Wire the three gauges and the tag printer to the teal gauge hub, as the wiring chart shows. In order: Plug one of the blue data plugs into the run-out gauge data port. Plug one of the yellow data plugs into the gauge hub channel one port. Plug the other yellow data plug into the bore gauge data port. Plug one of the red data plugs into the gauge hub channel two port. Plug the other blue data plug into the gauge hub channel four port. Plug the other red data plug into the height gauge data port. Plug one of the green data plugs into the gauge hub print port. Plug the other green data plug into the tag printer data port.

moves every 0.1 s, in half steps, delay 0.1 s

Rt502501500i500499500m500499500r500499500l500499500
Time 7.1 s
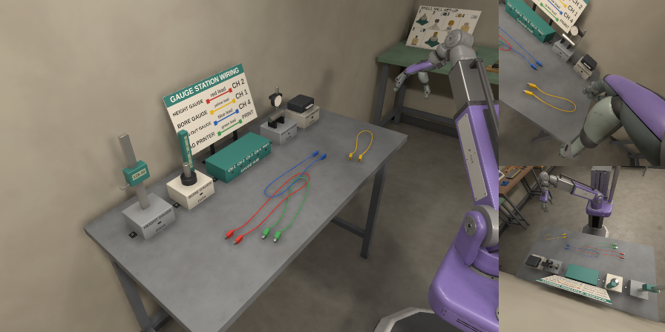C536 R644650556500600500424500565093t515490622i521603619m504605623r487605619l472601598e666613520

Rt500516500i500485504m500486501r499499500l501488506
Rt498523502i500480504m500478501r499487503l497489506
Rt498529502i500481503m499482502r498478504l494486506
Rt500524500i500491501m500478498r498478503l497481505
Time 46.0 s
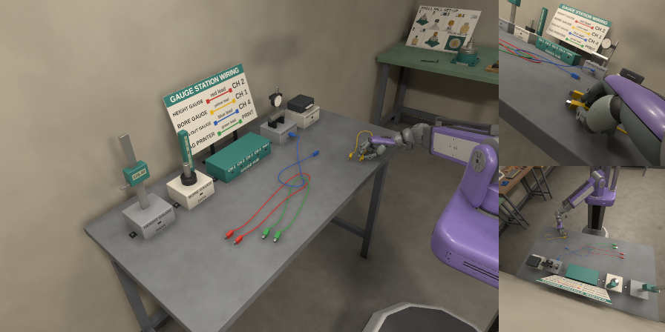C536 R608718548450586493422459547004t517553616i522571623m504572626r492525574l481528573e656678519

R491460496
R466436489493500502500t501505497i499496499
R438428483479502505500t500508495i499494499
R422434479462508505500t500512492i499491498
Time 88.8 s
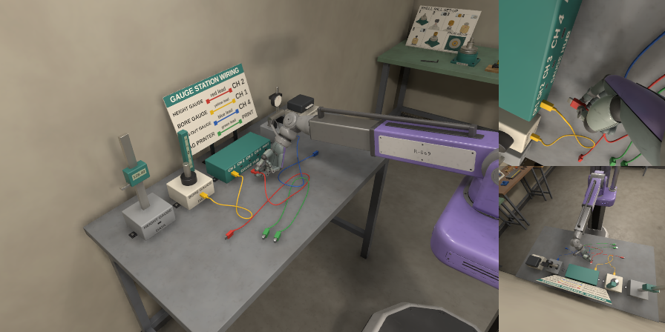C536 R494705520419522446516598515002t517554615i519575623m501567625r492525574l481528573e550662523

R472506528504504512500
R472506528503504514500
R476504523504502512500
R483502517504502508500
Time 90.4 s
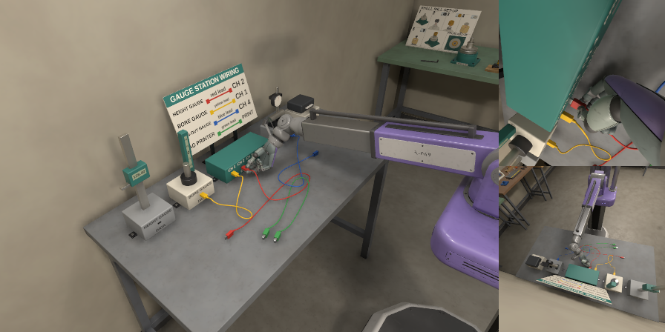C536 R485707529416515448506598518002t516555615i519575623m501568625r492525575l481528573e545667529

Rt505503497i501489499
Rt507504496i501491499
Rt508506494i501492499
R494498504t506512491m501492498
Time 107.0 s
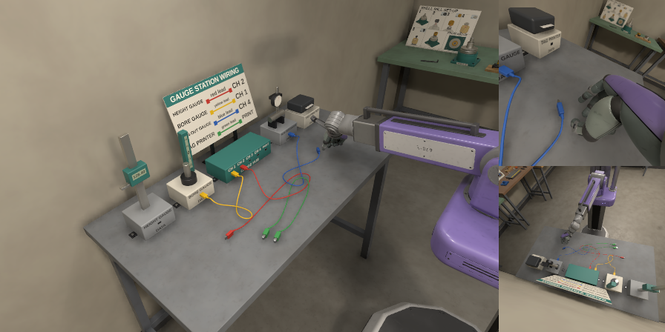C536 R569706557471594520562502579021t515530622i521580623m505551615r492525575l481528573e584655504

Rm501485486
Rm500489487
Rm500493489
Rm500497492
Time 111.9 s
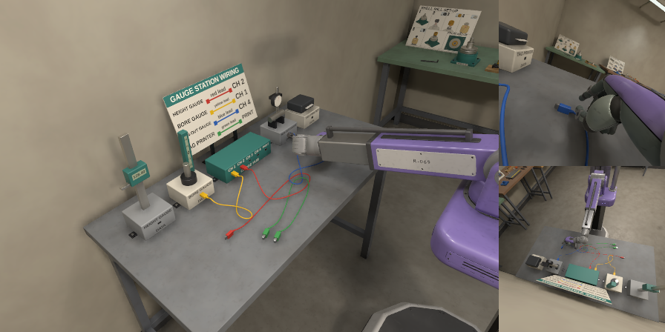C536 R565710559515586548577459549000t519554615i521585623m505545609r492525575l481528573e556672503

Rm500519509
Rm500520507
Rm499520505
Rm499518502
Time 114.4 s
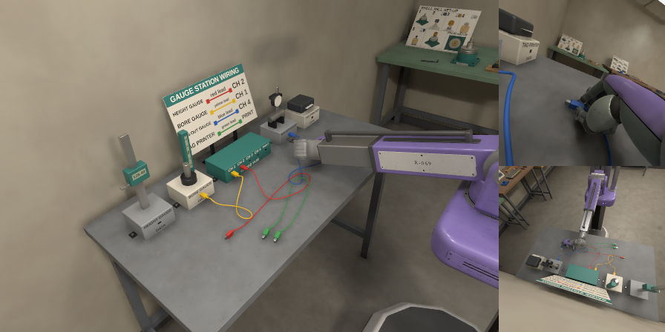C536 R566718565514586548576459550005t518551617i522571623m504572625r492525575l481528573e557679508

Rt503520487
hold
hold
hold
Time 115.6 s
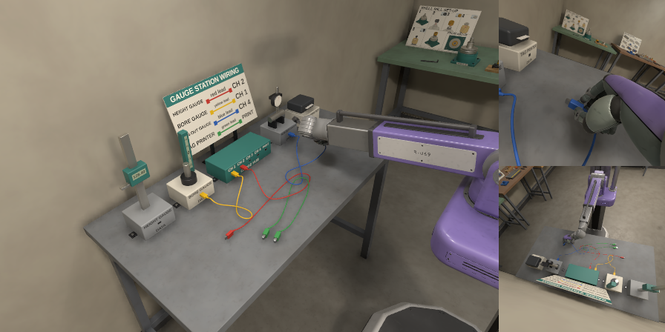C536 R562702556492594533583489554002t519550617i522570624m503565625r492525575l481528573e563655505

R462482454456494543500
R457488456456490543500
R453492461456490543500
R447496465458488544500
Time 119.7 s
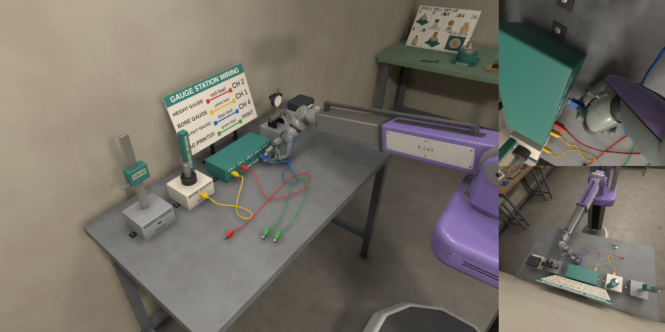C536 R504708547415511448506599512001t518553615i521572624m502566625r492525575l481528573e561669547

R496496505
R497498503
hold
R500498500
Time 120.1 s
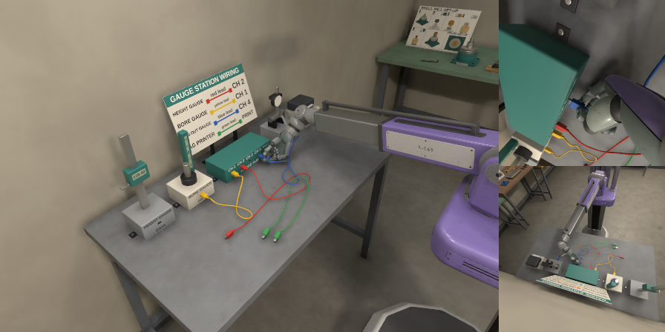C536 R503707548415511448506599512001t517553615i521572624m502566625r492525575l481528573e560669548

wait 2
R497498503
R491498507
R488500508
R486500508
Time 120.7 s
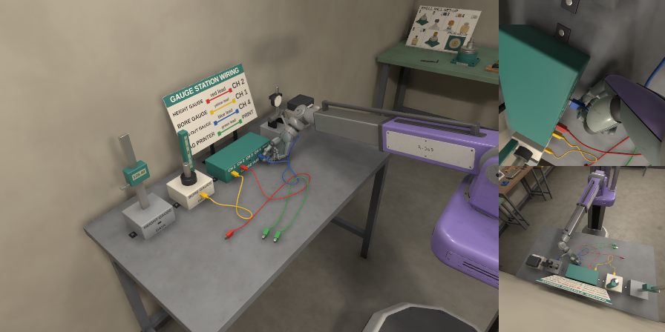C536 R502708549415511448506599512001t517553615i521572624m501566625r492525575l481528573e559669549

R489500507t506522483
Rt508522483m503485495
R492498505t509522484
Rt509522483m502485495
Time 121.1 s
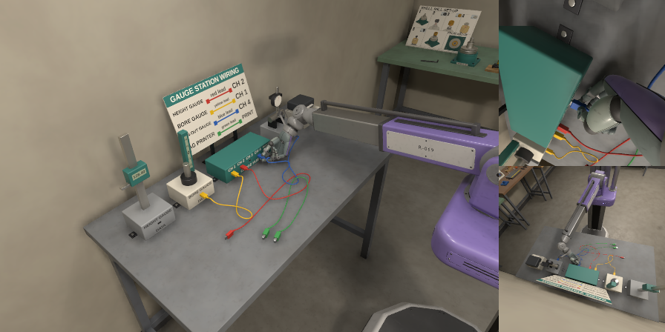C536 R501708549415512448507599511002t516553615i521572624m501567626r492525575l481528573e558669549

hold
Rt508522483
R492500505
R489500507
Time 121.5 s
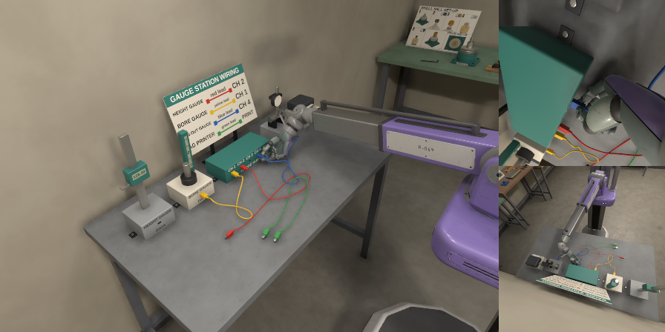C536 R501707550415511448506599511001t518553615i522572624m501566625r492525575l481528573e558669549

hold
R491500507
R494500504
R497500501
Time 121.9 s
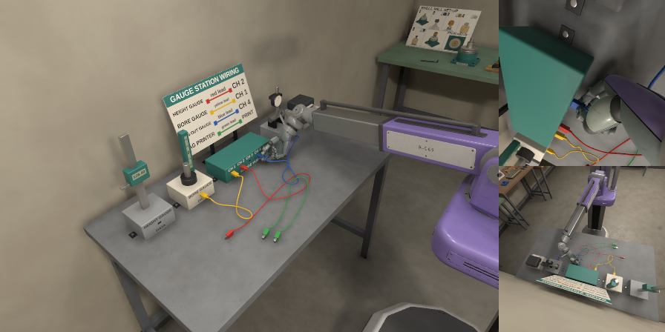C536 R501707550415512448507599511001t518553615i521572624m501565625r492525575l481528573e558669550

R503500497
R507500494
R507500494
hold
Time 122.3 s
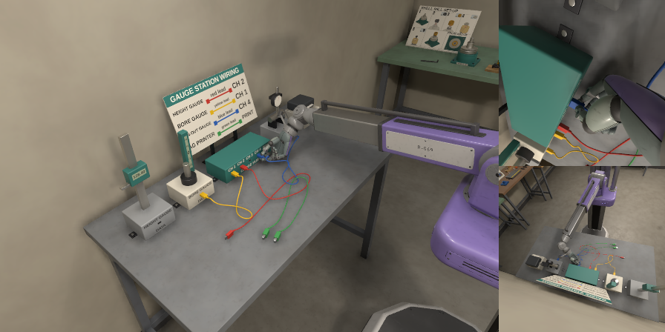C536 R502707549415511449506599512001t520553615i523572624m502565625r492525575l481528573e559669549

hold
Rt502515490i499491499m501496498
Rt494490505i500509500m499513500
Rt491486507i501513500m499512500
Rt488482507i500515499m499512499
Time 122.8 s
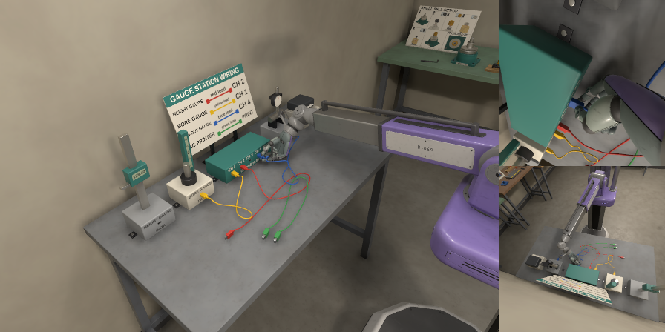C536 R502708549415511448506599512009t519549617i523577624m501571625r492525575l481528573e559669548

Rt496492503i500504499m500508499
R503498499t503503499i499496500m501508499
Rt506508498i499492501m502510500
Rt505507497m502511500
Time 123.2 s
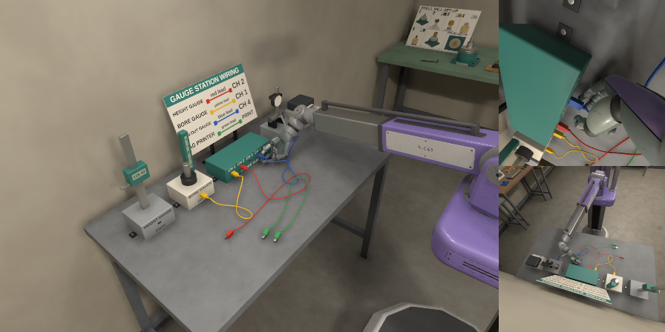C536 R502707548415511448506599512025t514540621i523582623m502577624r492525575l481528573e559669548

hold
Rm500509501
Rm499507501
Rm497504501
R507502505m497500500
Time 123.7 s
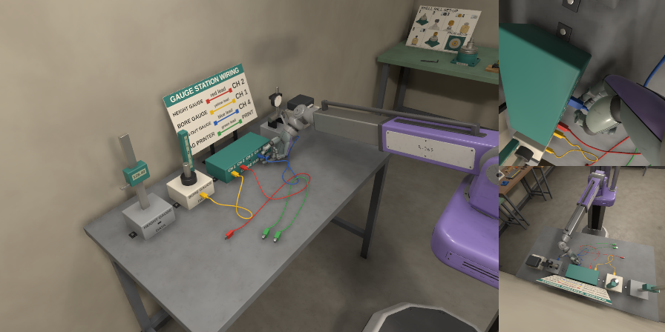C536 R502707548415512448507599512020t517546619i522579624m502582626r492525575l481528573e559668548

R524498511m497496499
R542488518502502501500m499494498
R546456509509506499500m501495497
R532428489520508499500t499499501i500502499m503499498
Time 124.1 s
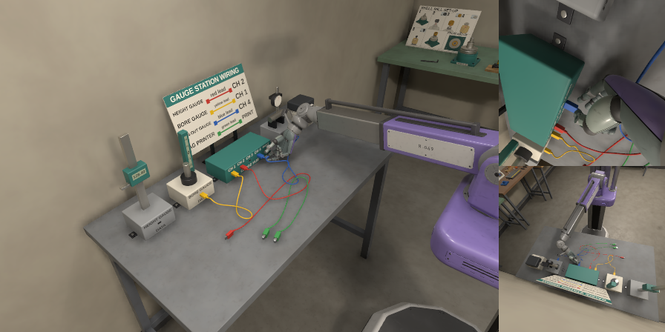C536 R507706551415512450507599513017t517546619i522579624m500577625r492525575l481528573e563668550

R510420457536502490500t499497502i499504499m503503499
R493432433550496480500i499505499
R480450418558492477500t499498501m502503500
R474466409560488478500i500500499
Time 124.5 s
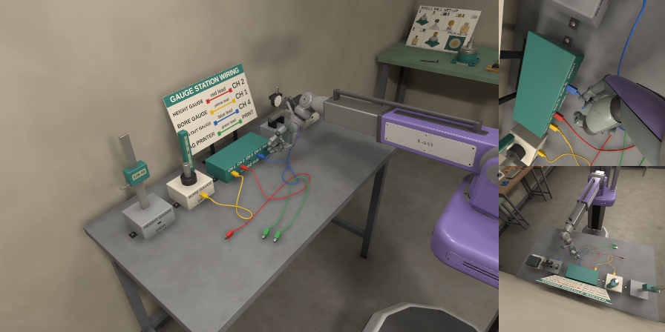C536 R509692542417533456515591540023t516543621i521583623m503579623r492525575l481528573e565651534

R470478403559484479500i500497500
R468484398558482483500
R465490393557478485500
R463498388556474487500
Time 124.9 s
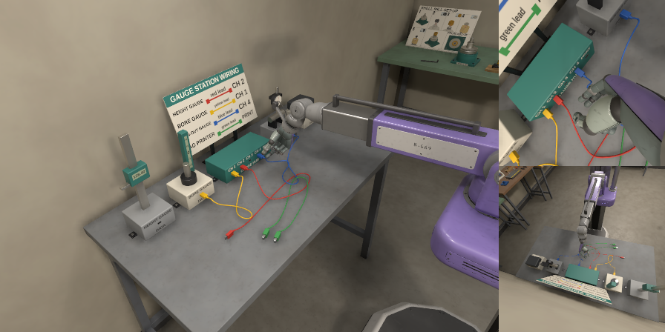C536 R503689523428561467519564575023t516543621i521581623m504580623r492525575l481528573e556641504

R464504386555472489500
R464508386553470490500
R466510387552466492500
R466514387552462494500
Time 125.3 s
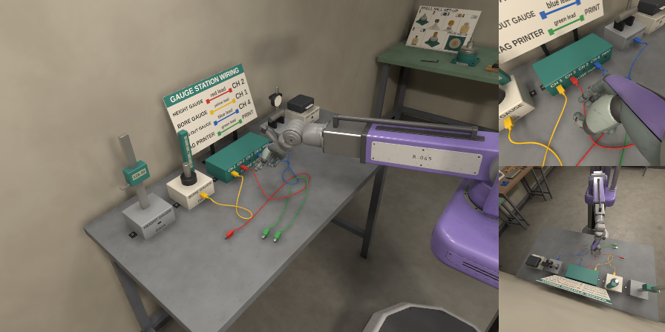C536 R495691499439577481505528596023t516543621i521580623m504580623r492525575l481528573e550644474

R468518392551460496500
R469520394548460497500
R470522399546458498500
R470524403546458498500
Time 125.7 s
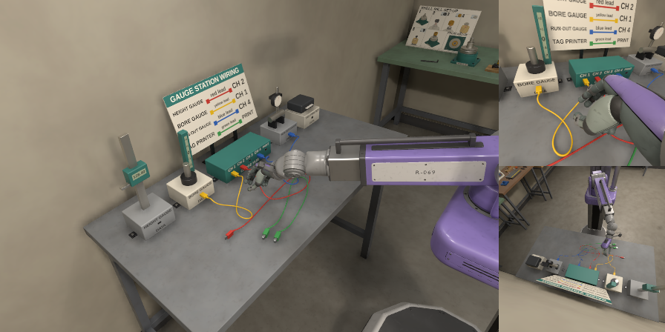C536 R488695477446584494478493597023t516543621i521580623m504580623r492525575l481528573e549652450

R474528411546456498500
R474532415544456497500
R476538422536460496500
R479540432527466495500
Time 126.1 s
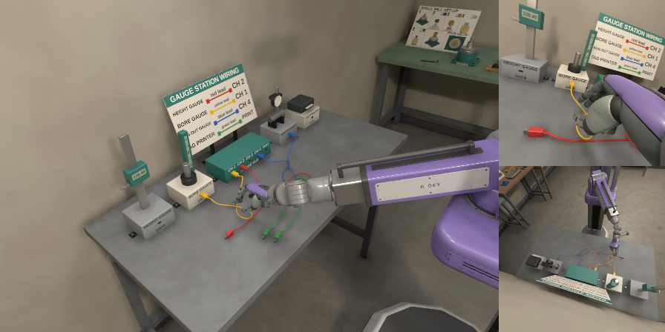C536 R482702459448585505450465579023t516543621i521580623m504580623r492525575l481528573e549662435

R482540451515476495500
R488534470506488496500
R496520488501496498500
hold
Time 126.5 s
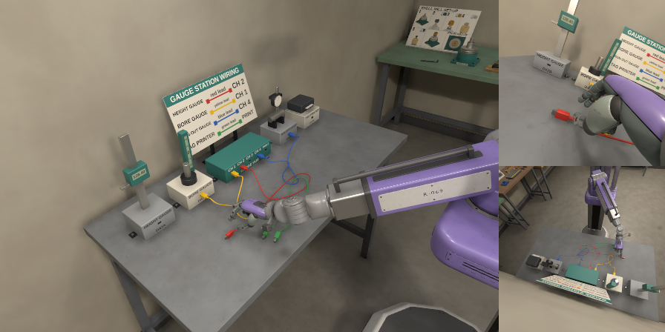C536 R479710450450586506438459567023t516543621i521580623m504580623r492525575l481528573e547670429

hold
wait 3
R501498503
hold
R501498503
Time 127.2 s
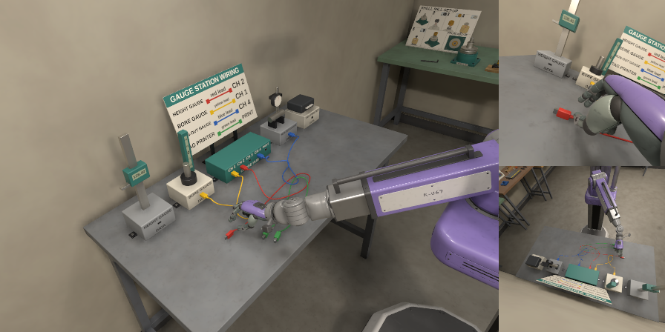C536 R479710450450586506438459567023t516543621i521580623m504580623r492525575l481528573e547671429

hold
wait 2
Rt503514493i500505500m500508500
hold
Rm500506500
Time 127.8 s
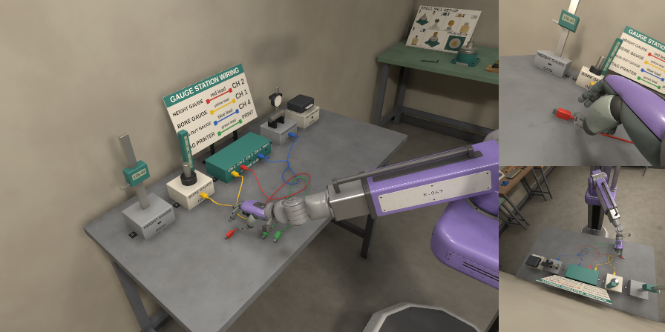C536 R479710450450586506438459567021t516545620i521581623m504582623r492525575l481528573e547671429

hold
hold
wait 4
R493510491500498500500
R484522481
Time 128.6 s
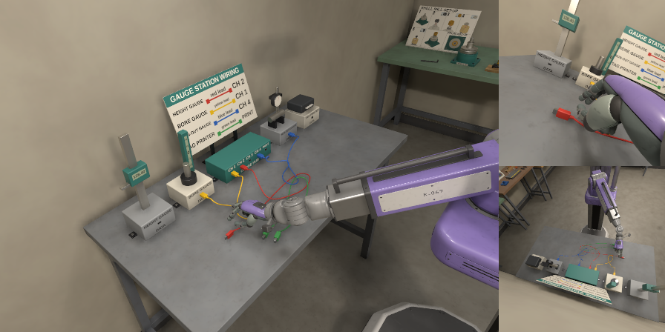C536 R479710450450586506438459567015t519556614i521585623m504588623r492525575l481528573e547671429

R486532482
R493536489
R499530497
R502520501
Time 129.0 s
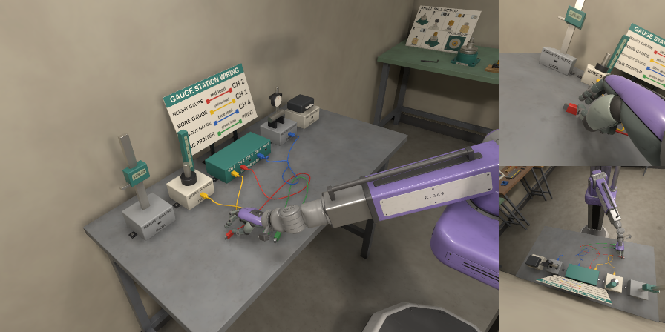C536 R476716447450586506437459566015t519556614i521585623m504588623r492525575l481528573e544676427

R504510501
hold
hold
hold
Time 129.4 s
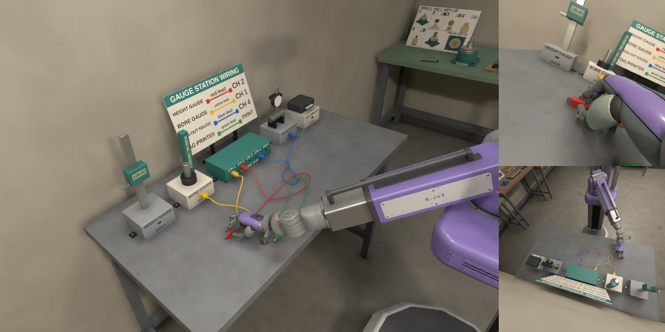C536 R476719446450586506437459566015t519556614i521585623m504588623r492525575l481528573e544679427

Ri500486500m500486500
Ri500484500m499487501
Ri500486500m500487501
Ri499480497m500486499
Rt500502498i499479497m501485498
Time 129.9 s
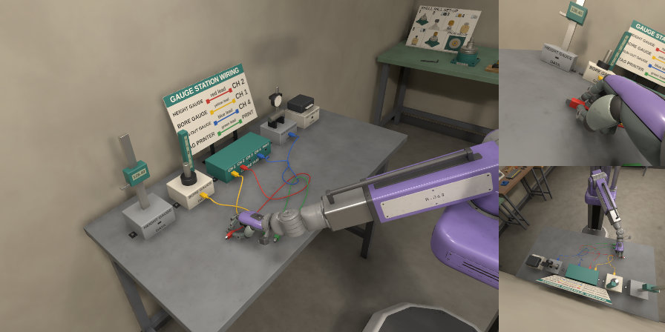C536 R476719447450586506437459566006t518555615i522577624m504575624r492525575l481528573e544678427

Rt501505496m500484497
Rt501510493m500483496
Rt502515491m500483495
Rt503520488
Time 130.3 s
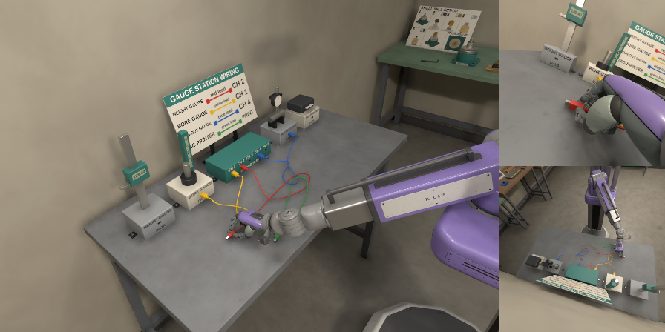C536 R476718447449586506437459566004t518550616i522570623m504569625r492525575l481528573e544678427

hold
hold
Rt501507496
R500502500t502511494
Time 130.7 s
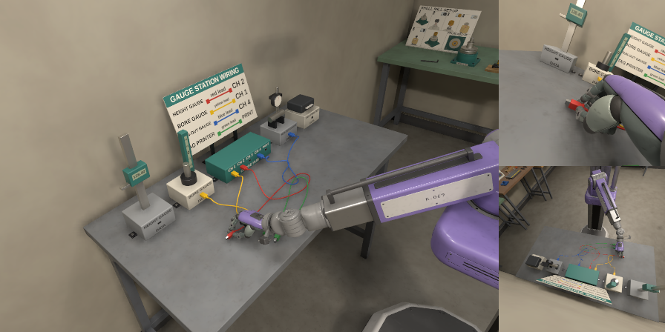C536 R476718447449586506437458566003t518552616i522572624m504569625r492525575l481528573e544678426

R502482501499500502500t502514491
R502460501498502506500t503519487
R498442506483512511500t502523483i499484497m501490496
R495442509465524513500t501527480m501491497
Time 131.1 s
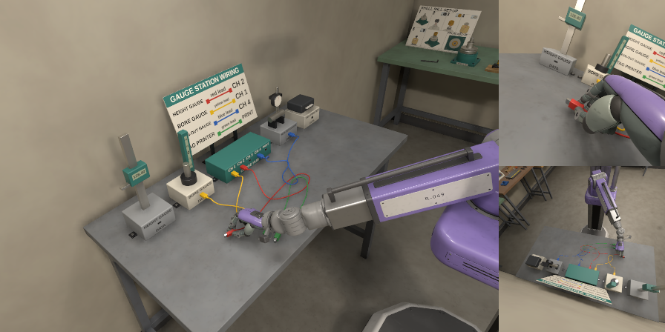C536 R476715447448585506438457566002t520551617i521571624m503564624r492525575l481528573e545676426

R492454510453532510500
R490466509450534509500
R490474509448534506500
R490476509447532506500
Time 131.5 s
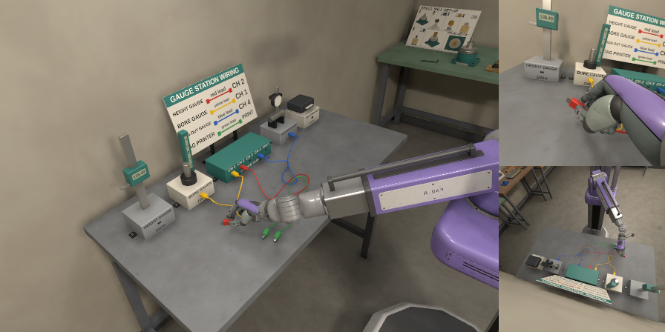C536 R474705448442581493456476587001t520553616i520573624m503565625r492525575l481528573e542666427

R488478510447530504500
R488478510447530504500
R488478510445530503500
R488480510444528502500
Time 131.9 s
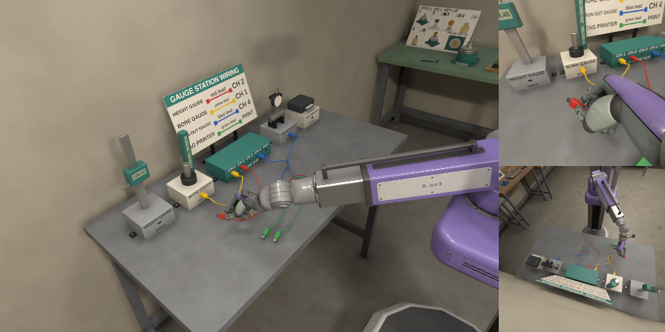C536 R471701449436573477478510597001t520553616i520573624m503565625r492525575l481528573e536658431

R488482510444526500500
R488484510444526500500
R488486510442524500500
R489486511442522500500
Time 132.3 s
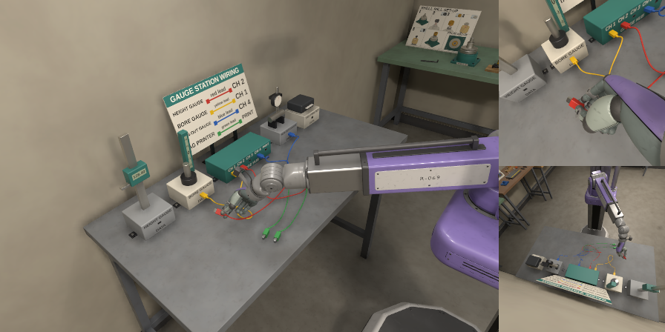C536 R468697450429561464496548588001t520553616i520573624m503565625r492525575l481528573e531651439

R489488511441520499500
R490492509441518497500
R490494509441516497500
R491496507443514498500
